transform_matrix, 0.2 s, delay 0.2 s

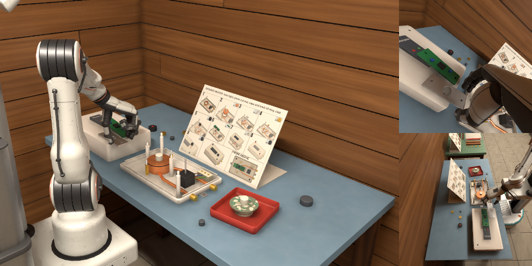R 430 333 110, 0 0 -100, 100 -1 0, 63, tips 21 24 176, 34 109 178, 9 109 178, -14 57 94, -30 56 84. Base. Camera -384 -929 787, 64 65 -41, 72 -70 2
matrix: 0.009 1.000 -0.003 0.430 1.000 -0.009 0.000 0.333 0.000 -0.003 -1.000 0.110; gripper: 0.063; thumb: 0.021 0.024 0.176; index: 0.034 0.109 0.178; middle: 0.009 0.109 0.178; ring: -0.014 0.057 0.094; little: -0.030 0.056 0.084
base: 0.000 0.000 0.000

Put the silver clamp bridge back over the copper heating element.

matrix: 0.009 1.000 -0.012 0.430 1.000 -0.009 0.000 0.333 0.000 -0.012 -1.000 0.096; little: -0.030 0.056 0.085
